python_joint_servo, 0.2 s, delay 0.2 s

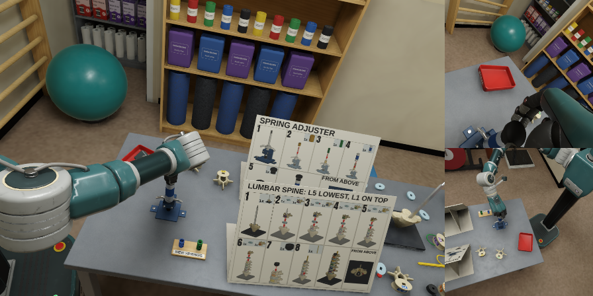R joints 104 47 -117 87 -43 56 110, 550 -135 178, 0 0 -100, -1 100 0, 28, tips 16 25 124, 24 68 125, 6 68 125, -10 40 64, -21 39 57. Torso joints 666. Base. Camera 426 -710 846, 31 67 -67, 95 -27 16
arm.servo_j([1.821, 0.819, -2.045, 1.510, -0.751, 0.985, 1.913])
arm.gripper.move(0.028)
arm.move_thumb(0.016, 0.025, 0.124)
arm.move_index(0.024, 0.068, 0.125)
arm.move_middle(0.006, 0.068, 0.125)
arm.move_ring(-0.010, 0.040, 0.064)
arm.move_little(-0.021, 0.039, 0.057)
torso.move(0.666)
base.move(0.000, 0.000, 0.000)

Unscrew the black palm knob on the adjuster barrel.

arm.servo_j([1.721, 0.575, -1.951, 1.159, -0.725, 1.568, 1.185])
arm.gripper.move(0.013)
arm.move_thumb(0.020, 0.065, 0.106)
arm.move_index(0.021, 0.045, 0.117)
arm.move_middle(0.005, 0.048, 0.116)
arm.move_ring(-0.010, 0.040, 0.059)
arm.move_little(-0.021, 0.039, 0.053)
